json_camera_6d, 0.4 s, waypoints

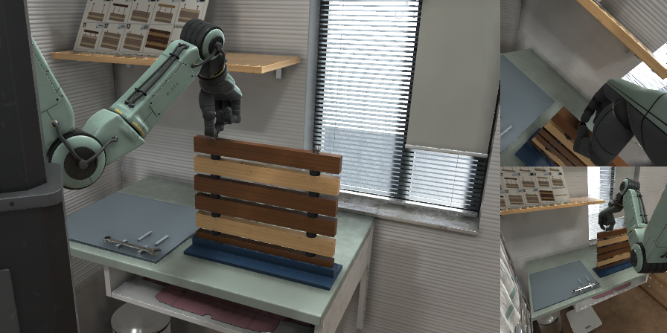R -81 -73 1160, -1 95 31, 29 -30 91, 1, tips 22 40 129, 24 66 132, 8 53 85, -13 50 76. Base. Camera 1342, 1 -95 -31
{"arm": {"position": [-0.081, -0.073, 1.160], "rotation": [-0.956, -0.103, 0.274, 0.293, -0.296, 0.909], "gripper": 0.001, "thumb": [0.022, 0.040, 0.129], "index": [0.024, 0.066, 0.132], "middle": [0.008, 0.053, 0.085], "ring": [-0.013, 0.050, 0.076]}, "base": [0.000, 0.000, 0.000]}

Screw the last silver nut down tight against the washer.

{"arm": {"position": [-0.080, -0.072, 1.160], "rotation": [-0.956, -0.103, 0.275, 0.293, -0.296, 0.909], "gripper": 0.006, "thumb": [0.018, 0.037, 0.129], "index": [0.028, 0.071, 0.131], "middle": [0.008, 0.053, 0.086], "ring": [-0.013, 0.050, 0.077]}, "base": [0.000, 0.000, 0.000]}
